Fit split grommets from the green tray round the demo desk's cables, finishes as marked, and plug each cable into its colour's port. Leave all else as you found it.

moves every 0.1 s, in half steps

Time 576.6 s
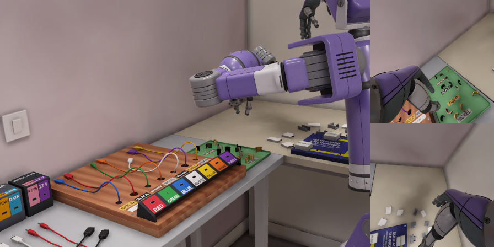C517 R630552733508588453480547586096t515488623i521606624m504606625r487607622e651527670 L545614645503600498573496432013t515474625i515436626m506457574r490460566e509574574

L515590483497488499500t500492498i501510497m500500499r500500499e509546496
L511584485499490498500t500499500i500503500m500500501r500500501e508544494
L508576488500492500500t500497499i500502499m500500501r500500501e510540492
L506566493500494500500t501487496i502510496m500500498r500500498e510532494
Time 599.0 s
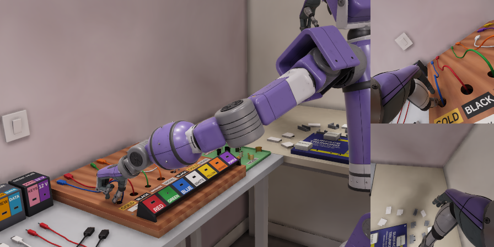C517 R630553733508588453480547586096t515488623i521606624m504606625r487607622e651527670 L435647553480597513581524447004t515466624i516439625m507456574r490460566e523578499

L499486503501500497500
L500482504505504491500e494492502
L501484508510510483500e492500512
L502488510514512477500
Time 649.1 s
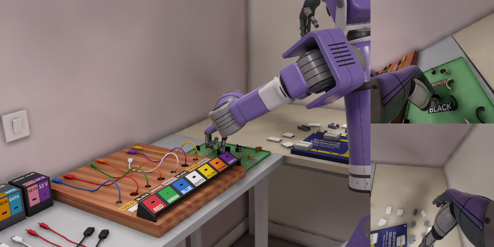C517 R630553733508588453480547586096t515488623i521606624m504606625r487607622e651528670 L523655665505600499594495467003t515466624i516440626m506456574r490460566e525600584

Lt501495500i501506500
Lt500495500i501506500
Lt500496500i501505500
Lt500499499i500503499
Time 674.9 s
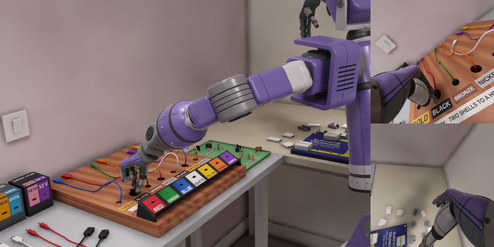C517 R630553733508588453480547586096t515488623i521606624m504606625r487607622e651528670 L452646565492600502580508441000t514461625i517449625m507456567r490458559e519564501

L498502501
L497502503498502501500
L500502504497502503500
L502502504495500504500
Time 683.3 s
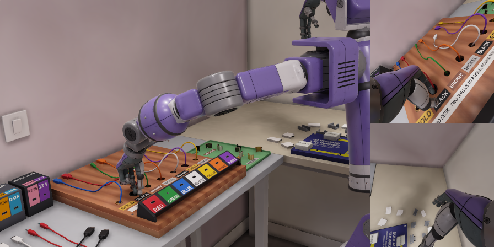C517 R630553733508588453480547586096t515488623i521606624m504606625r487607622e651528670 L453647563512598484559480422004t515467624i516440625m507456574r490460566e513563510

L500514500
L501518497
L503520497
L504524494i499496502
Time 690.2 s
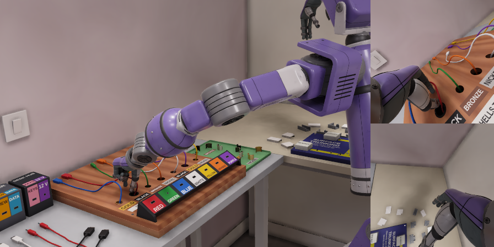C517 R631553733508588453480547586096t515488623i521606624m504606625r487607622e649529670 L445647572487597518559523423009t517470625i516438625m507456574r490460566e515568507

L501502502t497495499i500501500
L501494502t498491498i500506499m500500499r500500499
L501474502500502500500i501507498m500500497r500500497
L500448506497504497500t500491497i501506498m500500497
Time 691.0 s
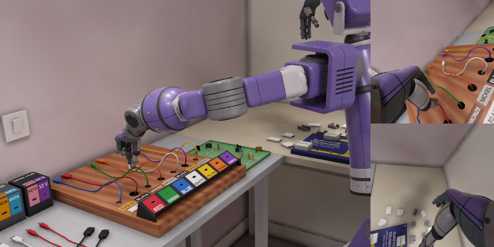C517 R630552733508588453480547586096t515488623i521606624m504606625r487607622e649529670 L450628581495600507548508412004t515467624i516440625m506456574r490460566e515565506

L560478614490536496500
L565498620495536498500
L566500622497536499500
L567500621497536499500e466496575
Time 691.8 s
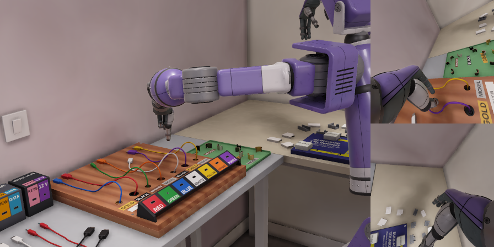C517 R630553733508588453480547586096t515488623i521606624m504606625r487607622e649529670 L479626632499600500495500400005t515467624i515439625m506456574r490460566e503563538

L565500620496536502500e495502613
L563508617498534501500e504508615
L560516609498530501500
L553528597498522501500
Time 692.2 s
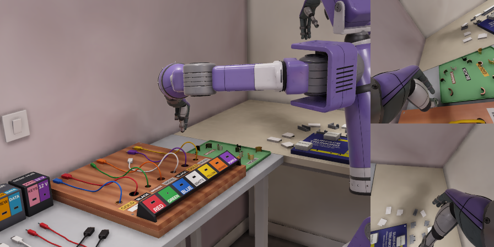C517 R630553733508588453480547586096t515488623i521606624m504606625r487607622e649529670 L493629657498600498471498404005t515467624i515439625m506456574r490460566e504564563

L546544585498516501500
L539552573498512501500
L536556565499508503500
L531556559499506503500
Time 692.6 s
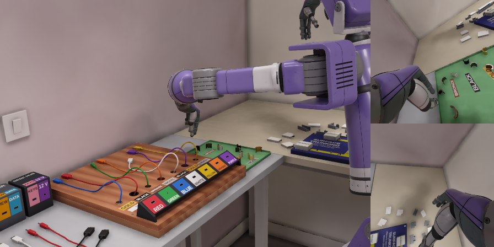C517 R630553733509588453480547586096t515488623i521606624m504606625r487607622e649529670 L501640672497600497463496407005t515467624i515439625m506456574r490460566e511572582

L527550554501506502500
L521540541500504500500
L513524525500502500500
L505512511501502502500
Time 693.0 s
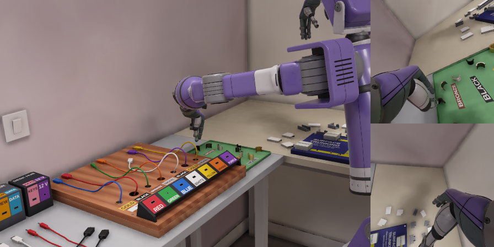C517 R630553733508588453480547586096t515488623i521606624m504606625r487607622e649529670 L505647680497600496461496408005t515467624i515439625m506456574r490460566e519578594

L502504504
hold
hold
L500504500
L497510499497500499500
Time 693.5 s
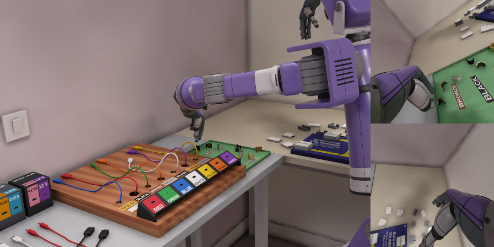C517 R630553733508588453480547586096t515488623i521606624m504606625r487607622e649529670 L505648680496600497460496408005t515467624i515439625m506456574r490460566e520579595

L497520499
L497526499499498498500
L497528499499498498500
L500524500
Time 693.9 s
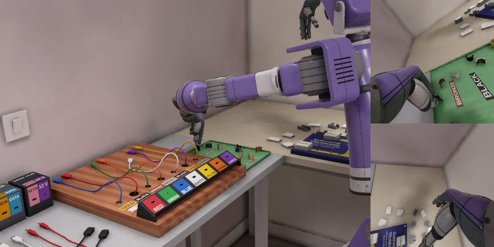C517 R630553733508588453480547586096t515488623i521606624m504606625r487607622e649529670 L505653680498600495461495408005t515467624i515439625m506456574r490460566e523582597

L500518500
L500512500
hold
hold
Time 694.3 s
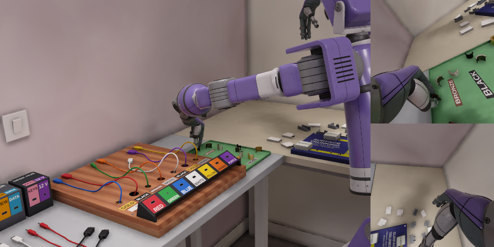C517 R630553733508588453480547586096t515488623i521606624m504606625r487607622e649529670 L505655680498600495461495408005t515467624i515439625m506456574r490460566e524584599

hold
hold
hold
L499500498
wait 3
Lt500496500i500504500
hold
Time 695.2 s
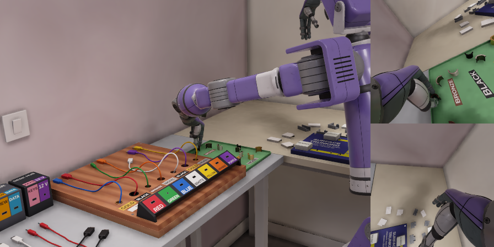C517 R630553733508588453480547586096t515488623i521606624m504606625r487607622e649529670 L504655680498600495461495408003t515467624i516440625m506456574r490460566e524584598

Lt500496500i500505500
Lt500497500i500505500
Lt500497500i500505500
Lt500497501i500505500
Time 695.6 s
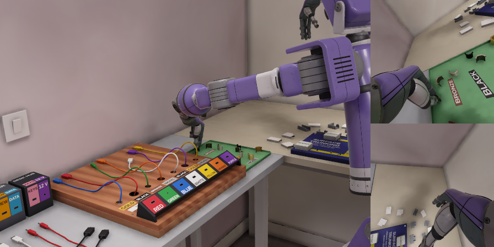C517 R630553733508588453480547586096t515488623i521606624m504606625r487607622e649529670 L504655680498600495461495408000t515462624i516446626m506456574r490460566e524584598

Lt501500500i500502499
Lt501495498i501506498m500500498r500500498
Lm500500497r500500497
Lt500493498i501506498m500500497
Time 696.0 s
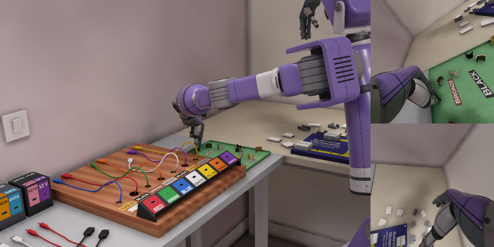C517 R630553733508588453480547586096t515488623i521606624m504606625r487607622e649529670 L504655680498600495461495408000t515462624i516447626m506456572r490460564e524584598

Lt500494498m500500497r500500497
Lm500500497r500500497
Lm500500497
Lm500500497r500499498
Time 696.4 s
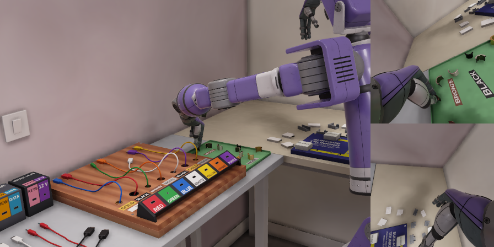C517 R630553733508588453480547586096t515488623i521606624m504606625r487607622e649529670 L505655680498600495461495408000t515461624i516448625m506456568r490460561e524584598

hold
hold
L500496500
L500492500
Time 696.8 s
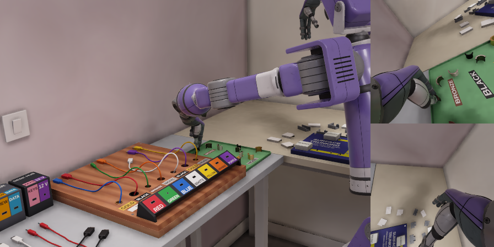C517 R630553733508588453480547586096t515488623i521606624m504606625r487607622e649529670 L505655680498600495461495408000t515461624i516448625m506456566r490459560e524584598

L500484500
L500474500e486478493
L493458488500498500500e468464474
L482440466500494500500e447450444
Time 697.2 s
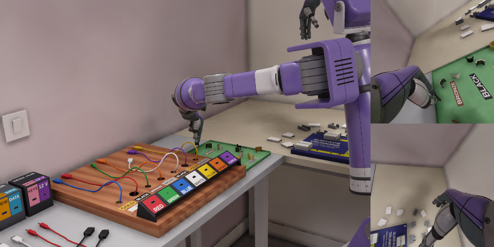C517 R630553733508588453480547586096t515488623i521606624m504606625r487607622e649529670 L503647678498600495462495408000t515461624i516448625m507456566r490459560e520579595

L471428441500490500500
L464420424499486498500
L456422410499480498500
L453436402497474499500
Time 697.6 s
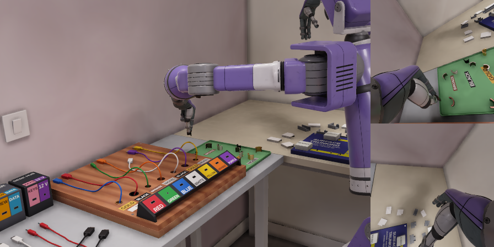C517 R630553733508588453480547586096t515488623i521606624m504606625r487607622e649529670 L495631661498600495475495403000t515461624i516448625m507456566r490459560e507567575

L447452392497466499500e469456383
L446476390497458499500e481466387
L444490385497450499500e490480387
L443496383497446499500e499490388
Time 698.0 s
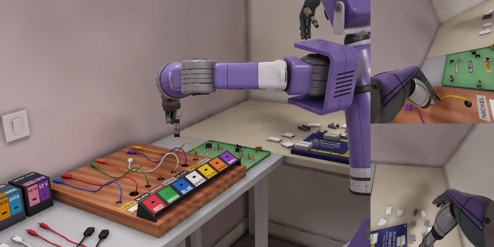C517 R630553733508588453480547586096t515488623i521606624m504606625r487607622e649529671 L483626636500600493508493401000t515461624i516448625m507456566r490459560e502560549

L444500385497446499500t502495499r500500499e507498396
L443500387497448499500e514506403
L442500385497448499500e520510407
L444500385497446499500e523512415
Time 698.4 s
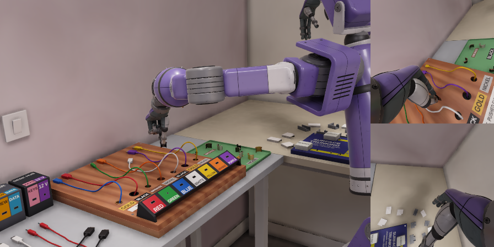C517 R630553733508588453480547586096t515488623i521606624m504606625r487607622e649529670 L470626611504600493546492412000t515461624i516448625m507456566r490459559e505561527

L444500385497446499500
L442500385497448499500
L443500389497450499500
L449500398497452499500
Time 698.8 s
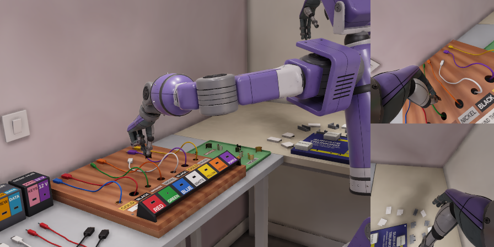C517 R630553733508588453480547586096t515488623i521606624m504606625r487607622e649529670 L458626587508600494576491436000t516461624i516448625m507456566r490459559e511564512

L460500419497462499500
L473500446498476501500
L486500471498486501500
hold
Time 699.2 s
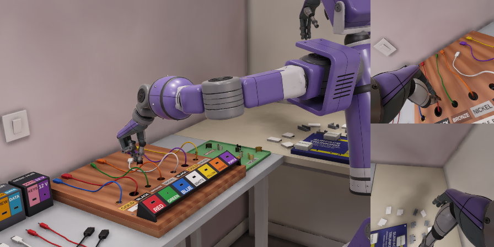C517 R630553733508588453480547586096t515488623i521606624m504606625r487607622e649529670 L453626577509599495586490450000t516461624i516448625m507456566r490459559e514564507

hold
hold
L500500500
Re516494502 Le497482503
L497506503501500497500
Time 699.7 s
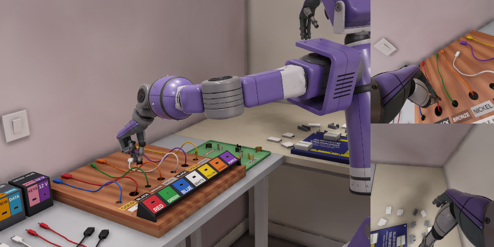C517 R630553733509588453480547586096t515488623i521606624m504606625r487607622e650529671 L453626576509599494586490450000t516461624i516448625m507456566r490459559e514563507

L492516508501500493500t500494498
L489538509498500486500
L482542514500500485500
L487556510500500489500
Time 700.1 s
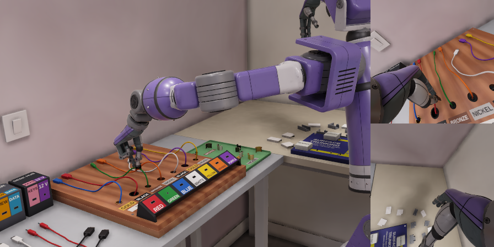C517 R630553733509588453480547586096t515488623i521606624m504606625r487607622e651528671 L451632579517598495585482450000t515461624i516448625m507456566r490459559e511562514

L495562504500500496500
L505554502503500497500
L513546501505500496500
L517528504505500496500
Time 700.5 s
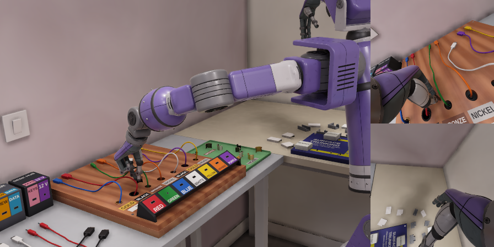C517 R630553733508588453480547586096t515488623i521606624m504606625r487607622e651528670 L452644579521598496584480449000t515461624i516448625m507456566r490459559e509563518

L519510505507500495500
L519502505507500495500
L518502506504500494500
L512502504503500497500
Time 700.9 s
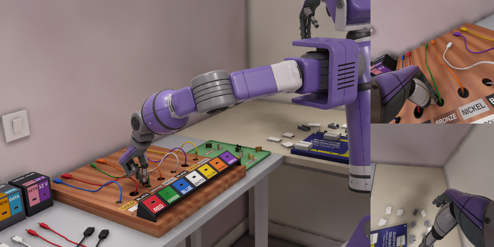C517 R630553733508588453480547586096t515488623i521606624m504606625r487607622e651528670 L456646581525597500583478448000t515461624i516447625m507456566r490459559e509563517

L507500501503500497500
hold
L502500499
hold
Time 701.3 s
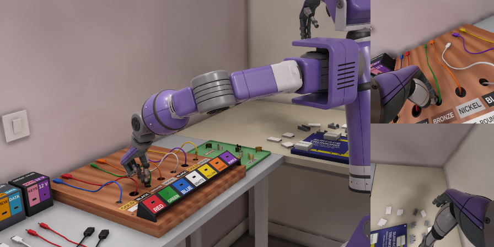C517 R630553733508588453480547586096t515488623i521606624m504606625r487607622e651528670 L457646581526596501583478448000t515461624i516447625m507456566r490459559e510563517

hold
hold
hold
L503500501497500508500
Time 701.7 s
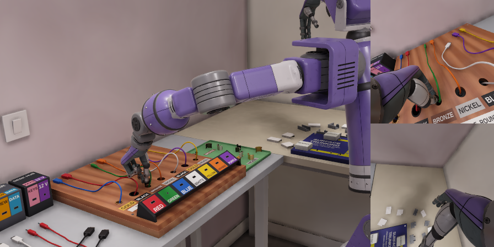C517 R630553733508588453480547586096t515488623i521606624m504606625r487607622e651528670 L457646581526597501583478448000t515461624i516447625m507456566r490459559e510563517

L505502502495500513500
L503502501496500510500
L500502500
L498502501
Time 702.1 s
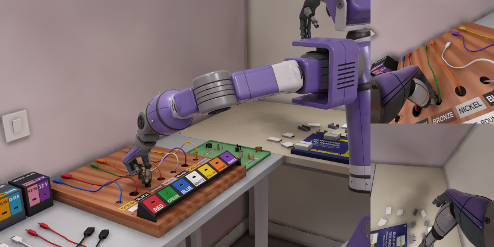C517 R630553733508588453480547586096t515488623i521606624m504606625r487607622e651528670 L457646581520598498584482449000t515461624i516447625m507456566r490459559e510563515

L498502501
hold
L499502498
L500502500499500503500
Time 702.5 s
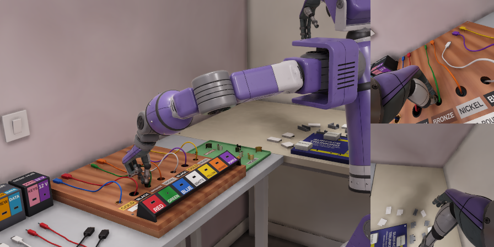C517 R630553733508588453480547586096t515488623i521606624m504606625r487607622e651528670 L457647581519598498584482449000t515461624i516447625m507456566r490459559e510563516

L501502502498500505500
L501502502496500506500
L501502502496500506500
L503504503498500512500
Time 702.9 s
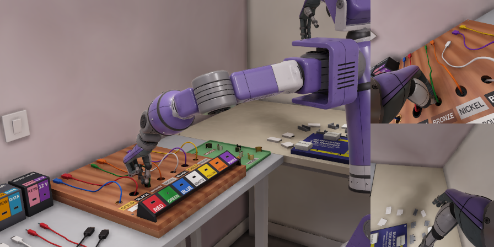C517 R630553733508588453480547586096t515488623i521606624m504606625r487607622e651528670 L457647581515599496585485449000t515461624i516447625m507456566r490459559e510563516

L504504500503500518500
L506502498508500520500
L506502498513500521500
L504504498514500518500
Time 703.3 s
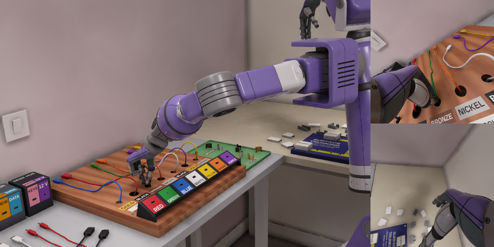C517 R630553733508588453480547586096t515488623i521606624m504606625r487607622e651528670 L458648581500600503586501449000t515461624i516447625m507456566r490459559e512564511

L503504497515500515500
L501504497519500516500
L501504497519500516500
L504504498
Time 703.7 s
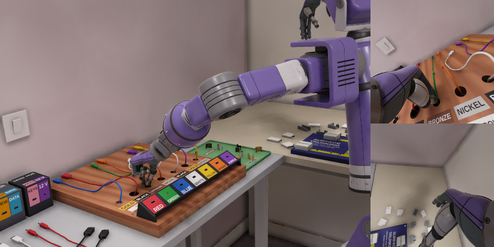C517 R630553733508588453480547586096t515488623i521606624m504606625r487607622e651528670 L458648581489598515585517450000t515461624i516447626m507456566r490459559e514564507

L500502500503500503500
hold
hold
hold
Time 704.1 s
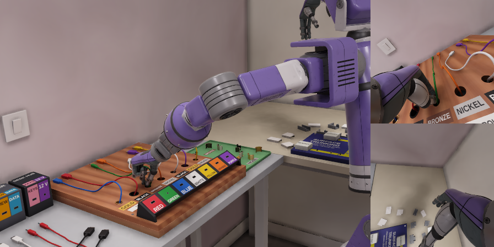C517 R630553733508588453480547586096t515488623i521606624m504606625r487607622e651528670 L458648581489598516585518450000t514461624i516447626m507456566r490459559e515564507

Lt501495499
Lt501498499i501503499m500500502r500500502
Lt501503500i500497500m500500505r500501505
Lt501505500i499493500m500500506r500501506
Lt501506501i499492500m500500506r500501505
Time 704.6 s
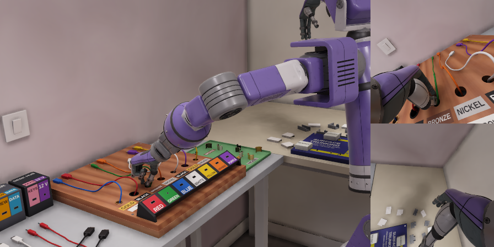C517 R630553733508588453480547586096t515488623i521606624m504606625r487607622e651528670 L458648581489598515585518450000t515464624i516443625m507456572r490460564e514564507

Lt500505501m500500502
Lt500504501i500498500m500500501
Lt500504500
hold
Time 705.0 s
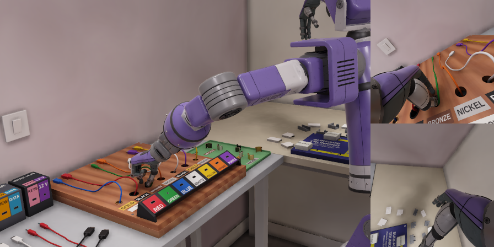C517 R630553733508588453480547586096t515488623i521606624m504606625r487607622e651528670 L457648581489598516585518450003t515466624i516439625m507456574r490460566e514564507

Lt500505501
L502498499
L499496498
L499496498t500505501
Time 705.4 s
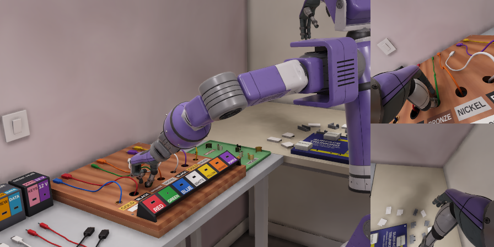C517 R630553733508588453480547586096t515488623i521606624m504606625r487607622e651528670 L457648581488598516585518450005t515468624i516439625m507456574r490460566e515564507

L499494498
L500492500
L500484500
L501478502
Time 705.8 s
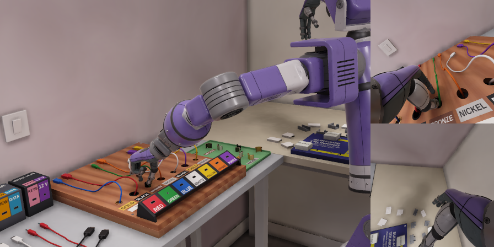C517 R630553733508588453480547586096t515488623i521606624m504606625r487607622e651528670 L457645581488598516585518450008t515470625i516439625m507456574r490460566e515563506

L496478506t500499500
L494484511t500497500
L492492512
L493496509
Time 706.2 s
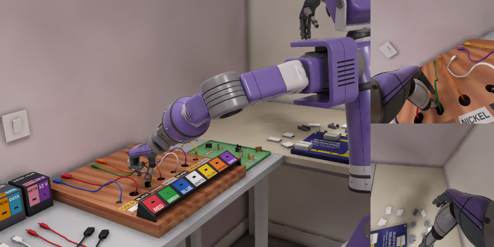C517 R630553733508588453480547586096t515488623i521606624m504606625r487607622e651528670 L456643583489598515585518450005t515468625i516439625m507456574r490460566e515563506

hold
L499500503
hold
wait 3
L502500499
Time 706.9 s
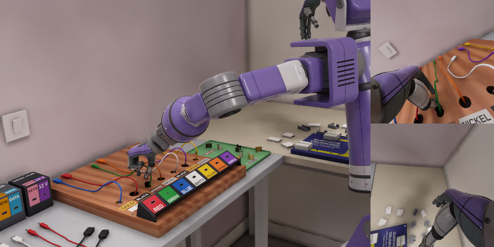C517 R630553733508588453480547586096t515488623i521606624m504606625r487607622e651528670 L456642584489598515585518450005t515468625i516439625m507456574r490460566e515563507

hold
hold
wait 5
Le499494503
hold
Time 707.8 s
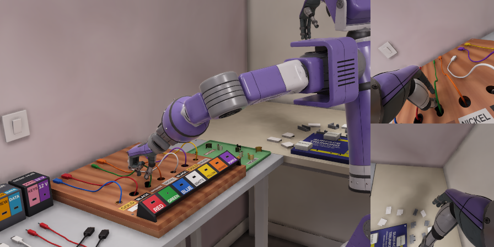C517 R630553733509588453480547586096t515488623i521606624m504606625r487607622e651528670 L456642584489598516585518450005t515468625i516439625m507456574r490460566e515563507

hold
hold
Le499500498
hold
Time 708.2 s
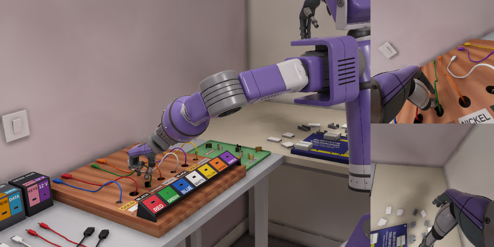C517 R630553733508588453480547586096t515488623i521606624m504606625r487607622e651528670 L456642584489598516585518450005t515468625i516439625m507456574r490460566e514562507

Le500500500
Re500500500 Le495482509
Re502500499 Le493480509
Re504500498 Le493482509
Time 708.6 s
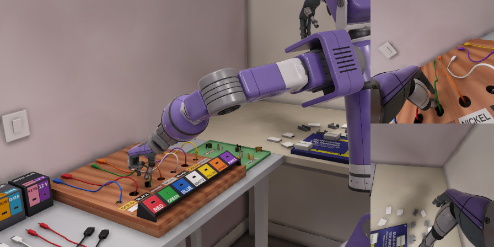C517 R630553733508588453480547586096t515488623i521606624m504606625r487607622e651528670 L456643584489598515585518450005t515468625i516439625m507456574r490460566e514561508

Re503500501 Le495484509
L500500500501504502500
Re497502499 L499500498501508502500e499488503
Re498502501 L498500494500518504500e500488500
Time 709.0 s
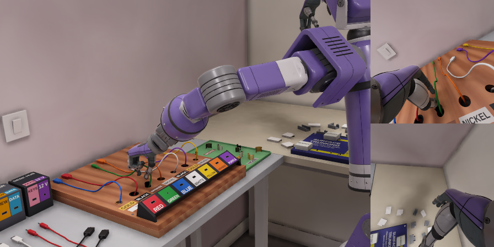C517 R630553733508588453480547586096t515488623i521606624m504606625r487607622e651528670 L456642584488598516582519447005t515468625i516439625m507456574r490460566e514560508

L499502492499526507500
L499502492499532507500
L499498492499534509500
L497502488499534509500
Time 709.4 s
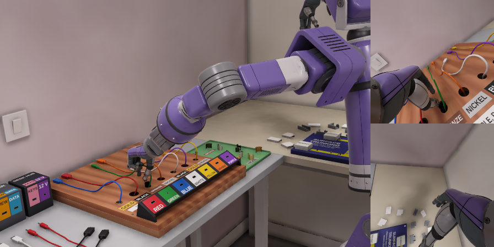C517 R630553733508588453480547586096t515488623i521606624m504606625r487607622e651528670 L456643582486597518566523428005t515468625i516439625m507456574r490460566e514558507

L498506490499530507500
L498510494500518504500
L499512498
L500512500
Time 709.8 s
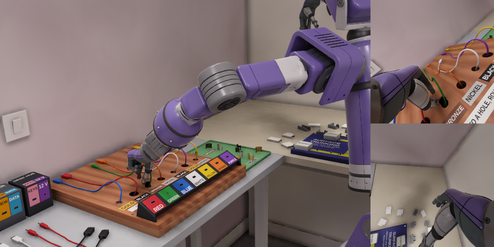C517 R630553733508588453480547586096t515488623i521606624m504606625r487607622e651528670 L455645581486597520557524421005t515468625i516439625m507456574r490460566e514558508

L500510500
L501510502500500500500
L502512504
L500512504
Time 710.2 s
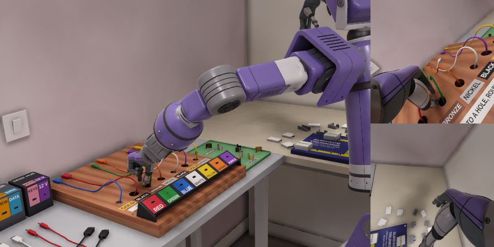C517 R630553733508588453480547586096t515488623i521606624m504606625r487607622e651528670 L455647581486597520557524421004t514467625i516439625m507456574r490460566e514560508

L500506504t501500500
L501494502
L500482504500498500500
L500480504500486496500t501500499
